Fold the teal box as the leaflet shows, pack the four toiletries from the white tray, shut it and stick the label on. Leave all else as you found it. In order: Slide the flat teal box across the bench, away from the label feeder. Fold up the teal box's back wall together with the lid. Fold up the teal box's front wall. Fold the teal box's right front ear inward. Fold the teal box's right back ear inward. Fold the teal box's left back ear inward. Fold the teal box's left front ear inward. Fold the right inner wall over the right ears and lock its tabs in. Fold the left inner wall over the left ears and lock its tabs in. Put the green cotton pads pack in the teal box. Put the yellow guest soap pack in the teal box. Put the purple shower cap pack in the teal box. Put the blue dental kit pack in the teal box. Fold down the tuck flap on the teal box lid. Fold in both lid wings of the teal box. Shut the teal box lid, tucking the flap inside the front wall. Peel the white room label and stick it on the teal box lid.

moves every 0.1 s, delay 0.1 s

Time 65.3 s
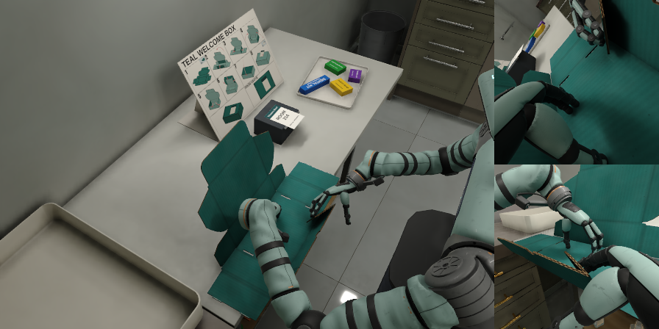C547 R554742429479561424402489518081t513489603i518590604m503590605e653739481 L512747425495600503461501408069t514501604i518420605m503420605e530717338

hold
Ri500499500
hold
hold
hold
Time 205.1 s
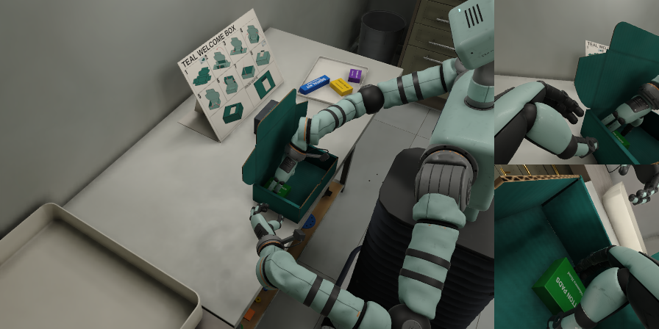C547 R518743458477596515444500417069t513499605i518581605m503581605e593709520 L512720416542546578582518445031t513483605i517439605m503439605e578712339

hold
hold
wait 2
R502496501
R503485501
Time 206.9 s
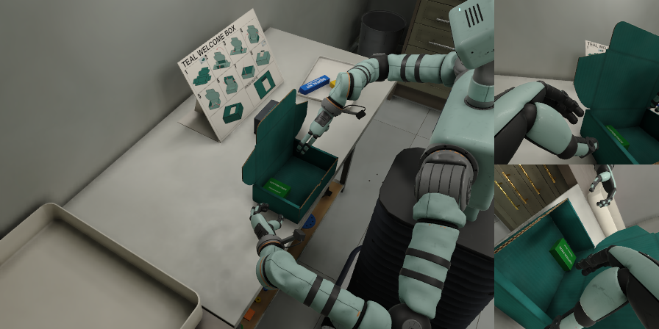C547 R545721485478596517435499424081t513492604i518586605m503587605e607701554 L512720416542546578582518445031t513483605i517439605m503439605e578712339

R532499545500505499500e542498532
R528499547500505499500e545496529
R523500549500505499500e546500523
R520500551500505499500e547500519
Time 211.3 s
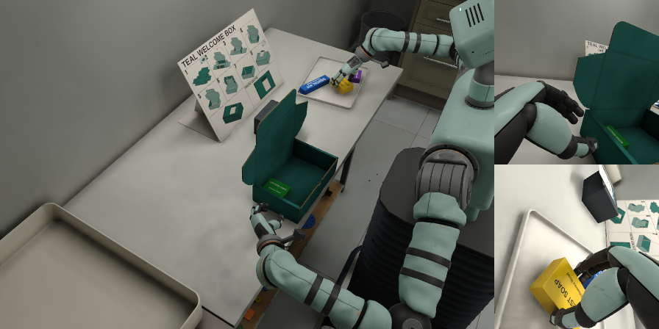C547 R585738584486596524413500450049t513508605i518569606m503569606e682698574 L512720417542546578582518445031t513483605i517439605m503439605e578712339

R500460497
R497462490500499500500
R494468480500498500500
R490481466500497500500
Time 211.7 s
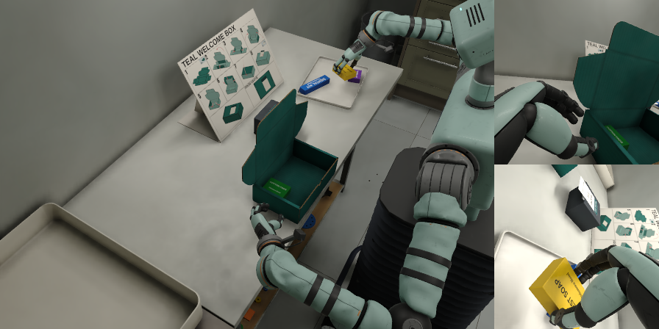C547 R584722581486596524414500449049t513508605i518569606m503569606e681688577 L512720417542546578582518445031t513483605i517439605m503439605e578712339

R487493456500496500500
R485499452499495500500
R484500451499494501500e475513503
R485500451500495501500e470516501
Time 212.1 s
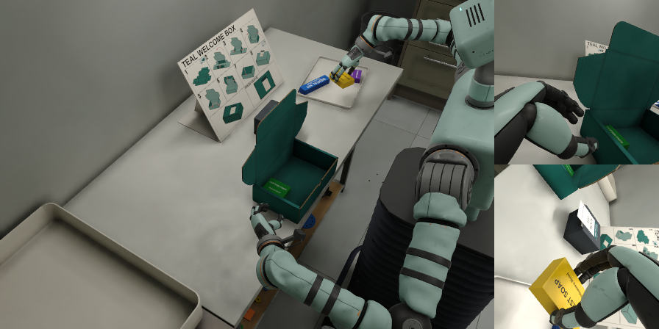C547 R578719562485596523417500444049t513508605i518569606m503569606e675687579 L512720417542546578582518445031t513483605i517439605m503439605e578712339

R485500451500495500500
R485500451499495500500
R485501451499495500500
R485500451499495501500
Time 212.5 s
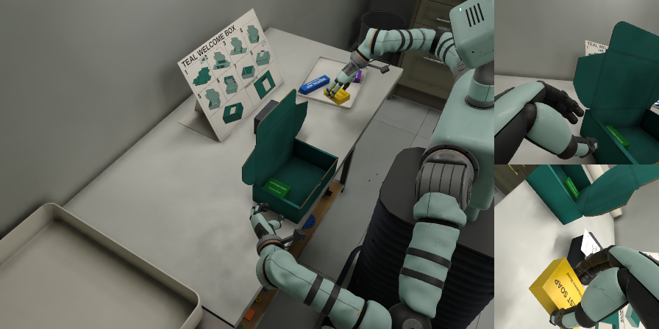C547 R571720540483596522421500438049t513508605i518569606m503569606e661693579 L512720417542547578582518445031t513483605i517439605m503439605e578712339

R485500451499495501500e457515491
R486500452500495500500e455514487
R485500452500495500500
R484500452499494501500
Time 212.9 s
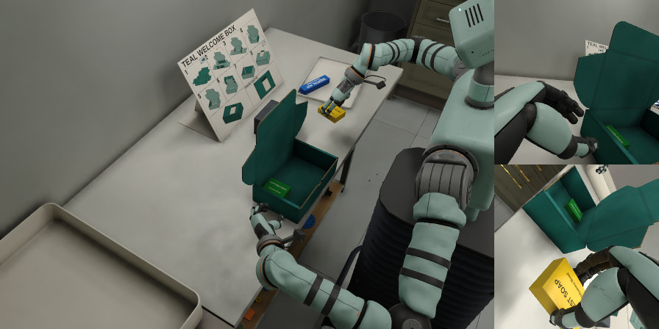C547 R564721519482596521426501433049t513508605i518569606m503569606e641699575 L512720417542546578582518445031t513483605i517439605m503439605e578712339

R483500453499494501500
R478499456500494500500
R472499459500494500500e457506471
R468499463499493500500
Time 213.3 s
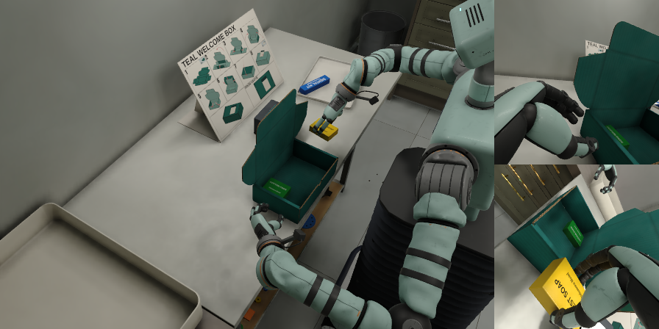C547 R556721501480596519432501427049t513508605i518569606m503569606e621701566 L512720416542546578582518445031t513483605i517439605m503439605e578712339

R465499467499492501500
R463502469499492501500
R466507472499493501500
R478518482500495501500
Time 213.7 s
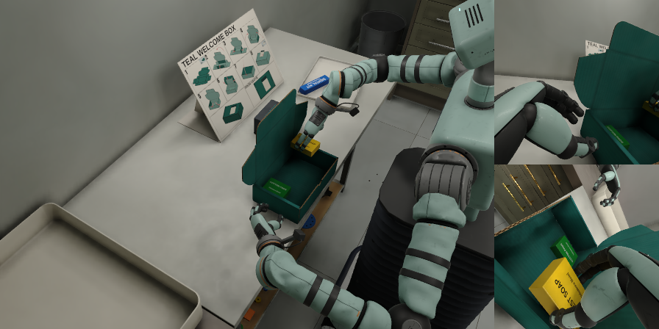C547 R538723483479596516441501419049t513508605i518569606m503569606e605702552 L512720416542546578582518445031t513483605i517439605m503439605e578712339

R491530493
R498535500499499501500
R501534502e512525493
R502526501
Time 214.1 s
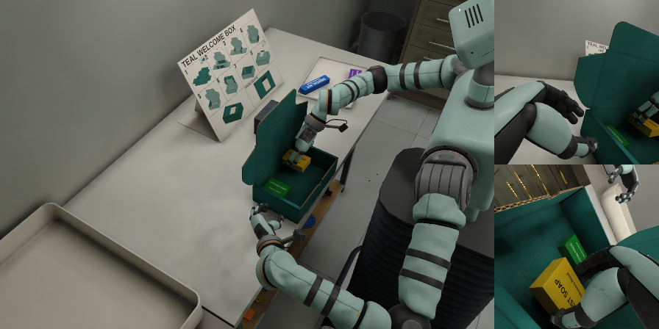C547 R534736479478596515444500417049t513508605i518569606m503569606e604708545 L512720416542546578582518445031t513483605i517439605m503439605e578712339

R501517501
R501508501
hold
hold
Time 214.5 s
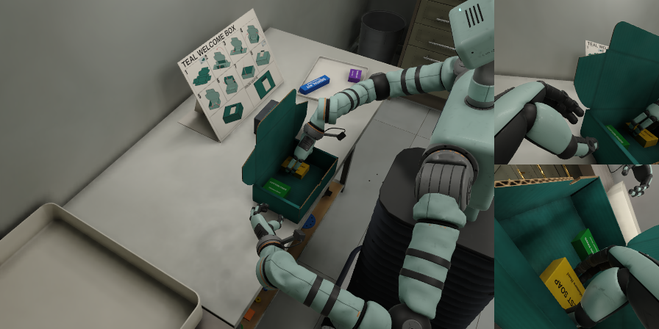C547 R534743479477596515444500417049t513508605i518569606m503569606e607714543 L512720416542546578582518445031t513483605i517439605m503439605e578712339

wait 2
Rt500503500
Rt500501500i500499500m500499500
Rt500499500i500501500m500501500
Rt500499500i500502500m500502500
Rt500498500i500502500m500502500
Rt500497500i500503500m500503500
Rt500494500i500506500m500507500
Rt500489500i500511500m500512500
Rt500486499i500513500m500515500
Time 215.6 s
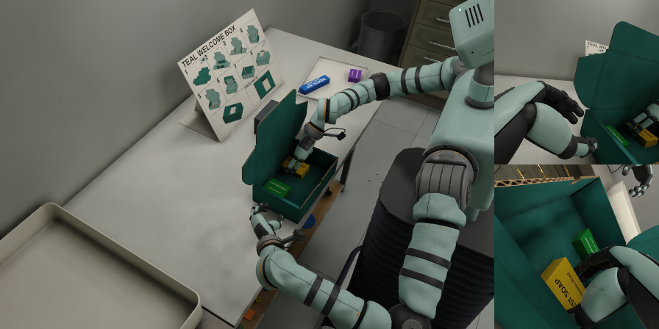C547 R534743480477596515444500417057t513504605i518573606m503573606e607714543 L512720416542546578582518445031t513483605i517439605m503439605e578712339

Rm500512499
Ri500506499
Ri500503499
hold
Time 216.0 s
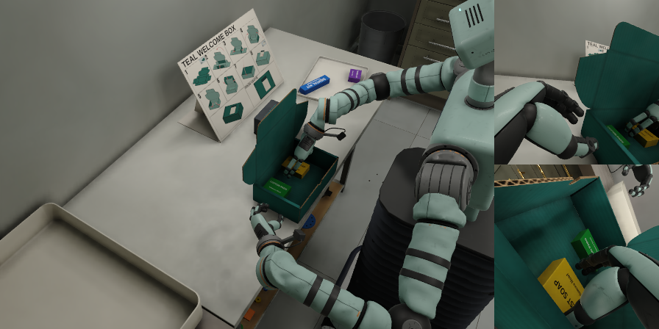C547 R534743480477596515444500417081t513491604i518587605m503588605e607714543 L512720416542546578582518445031t513483605i517439605m503439605e578712339

Rt500498499
hold
hold
hold
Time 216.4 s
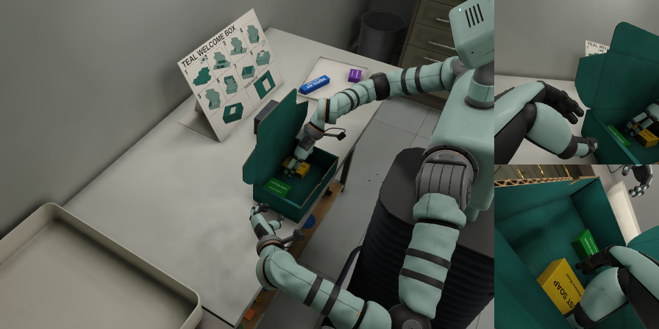C547 R534743480477596515444500417081t513491603i518586605m503589605e607714543 L512720416542546578582518445031t513483605i517439605m503439605e578712339

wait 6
Rt500500499
Rt500501499
Rt500501500
Rt500500501
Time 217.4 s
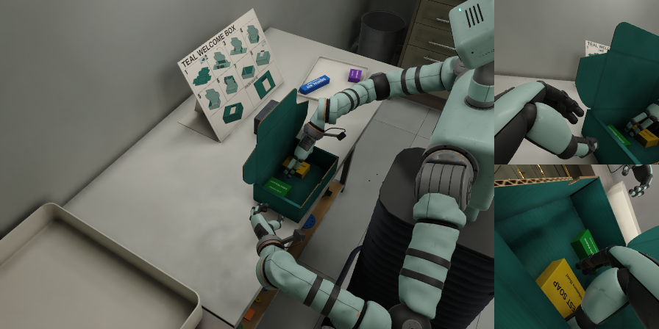C547 R534743480477596515444500417081t513491602i518587605m503589605e607714543 L512720416542546578582518445031t513483605i517439605m503439605e578712339

Rt500500501
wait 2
Rt500499500
Rt500499500
hold
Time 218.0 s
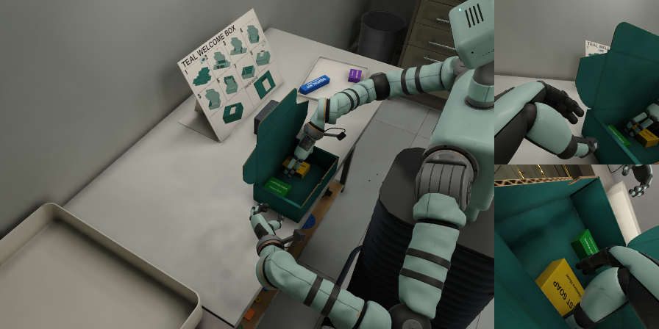C547 R534743480477596515444500417081t513491603i518587605m503589605e607714543 L512720416542546578582518445031t513483605i517439605m503439605e578712339

hold
hold
hold
R501496500
R501485499
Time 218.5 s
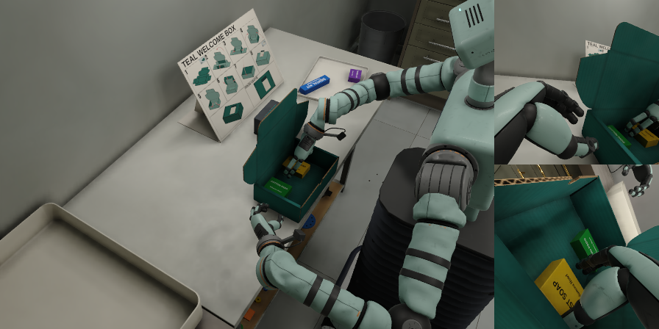C547 R534743480477596515444500417081t513490603i518587605m503589605e607714543 L512720416542546578582518445031t513483605i517439605m503439605e578712339

R502472497
R502463494
R504459493
R514464503500499500500
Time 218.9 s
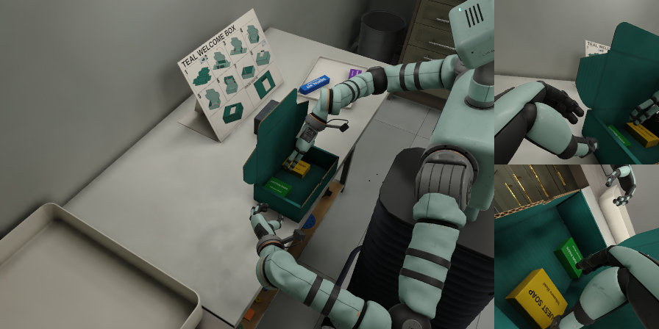C547 R534731478477596515444500417081t513490603i518587605m503589605e603708544 L512720416542546578582518445031t513483605i517439605m503439605e578712339

R525473517500498500500
R534485530500497500500
R538495538500497500500e534504534
R538499541500497500500e540505533
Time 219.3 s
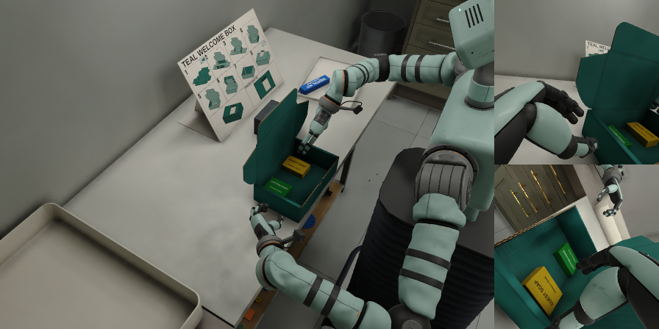C547 R545721486476596515447500415081t513490603i518587605m503589605e607702553 L512720416542546578582518445031t513483605i517439605m503439605e578712339

R536500542500497499500e544501532
R533499545500496499500e546498530
R529499547500496499500e548496527
R526500549500497499500e548494522
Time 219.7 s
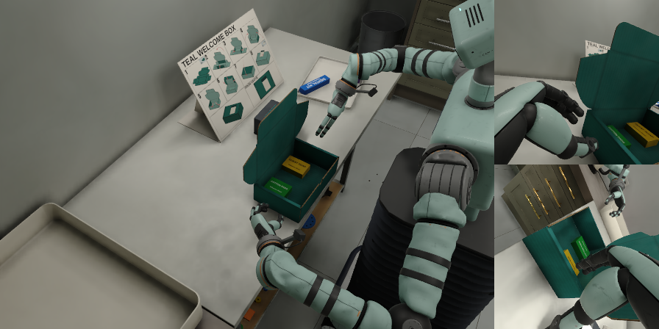C547 R560721505475596513451499413081t513490603i518587605m503589605e626703567 L512720416542546578582518445031t513483605i517439605m503439605e578712339

R524500551500497499500e548492518
R523500551500497500500e546491514
R522499551500497500500e544490511
R522499552501497500500e541489507
